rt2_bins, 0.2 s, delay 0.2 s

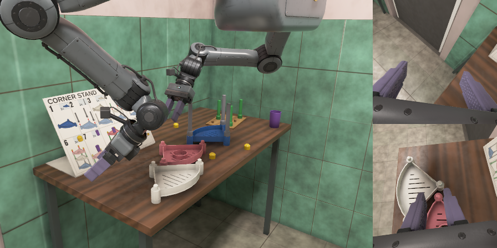R 345 12 927, -7 65 -76, 99 16 4, 32. L 275 364 882, 56 45 -70, 62 -78 0, 94. Base. Camera -386 782 1245, 62 -72 -31, -76 -65 1

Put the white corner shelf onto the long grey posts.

0 123 153 111 125 129 157 169 128 128 128 128 128 128 0 128 128 128
